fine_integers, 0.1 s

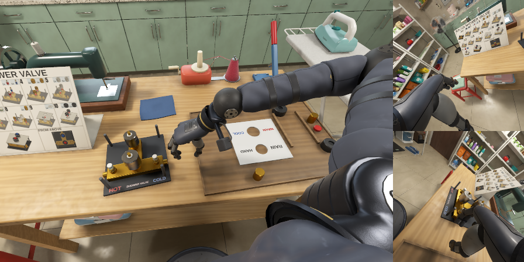R 400 -170 104, 1 -1 -100, 48 88 0, 40, tips 15 20 124, 24 74 125, 6 74 125, -10 40 66, -22 39 59. L 291 466 314, 0 0 -100, -98 -18 0, 96, tips 15 12 123, 21 -106 124, 4 -106 125, -13 -107 122, -28 -104 102. Base. Head -30 50. Camera 117 -38 588, 56 -32 -77, -50 -87 0
40020,-17030,10423,7791,30365,-55,3968,1503,1955,12437,2386,7430,12506,646,7416,12516,-993,3999,6593,-2172,3880,5914,29106,46583,31362,24139,-20056,-38,9600,1507,1205,12307,2110,-10567,12423,397,-10621,12530,-1254,-10688,12155,-2814,-10439,10221,0,0,0,-5247,8735

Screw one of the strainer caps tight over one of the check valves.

36939,-20938,9852,5263,30985,9,3982,1513,1941,12438,2384,7435,12504,644,7421,12513,-1007,4007,6523,-2151,3879,5915,29115,46605,31350,24147,-20058,-47,9600,1504,1198,12309,2112,-10566,12424,395,-10619,12530,-1257,-10691,12154,-2816,-10437,10222,2,0,-3,-5242,8735
